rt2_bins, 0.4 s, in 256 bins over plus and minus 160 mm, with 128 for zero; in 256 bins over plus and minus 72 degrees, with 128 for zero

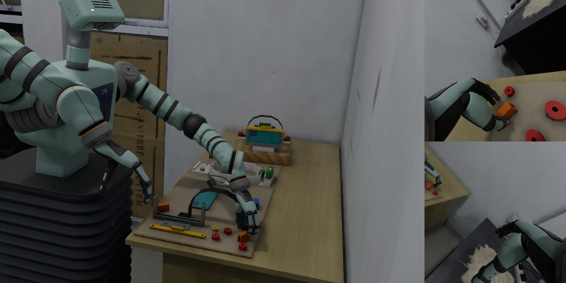R 391 -402 305, 0 0 -100, 100 0 0, 81, tips 13 -10 103, 18 89 104, 3 90 105. L 583 1 51, 0 0 -100, -77 63 0, 34, tips 12 -16 104, 18 -62 106, 3 -63 105. Base. Camera 752 -1147 685, -23 92 -30, 96 26 6

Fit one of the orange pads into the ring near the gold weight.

0 128 128 128 128 128 128 0 128 128 128 128 128 128 128 128 128 128 128 115 128 128 128 190 128 125 128 128 134 128 128 133 128 128 128 128
